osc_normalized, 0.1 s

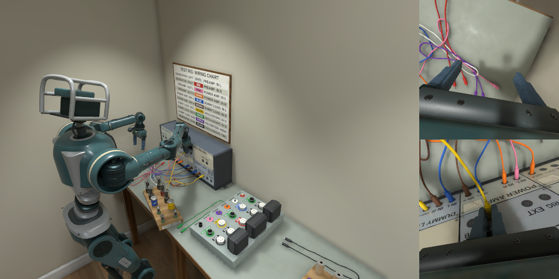R 629 75 974, 26 18 -95, 5 98 20, 11. L 459 394 959, -20 0 -98, -2 100 0, 98. Base. Camera -243 -1115 1779, 60 66 -44, 73 -68 -2

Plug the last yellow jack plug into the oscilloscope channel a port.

[0.011, -0.003, 0.000, 0.000, 0.000, 0.000, 1.00, 0.000, 0.000, 0.000, 0.000, 0.000, 0.000, -0.79, 0.000, 0.000, 0.000]
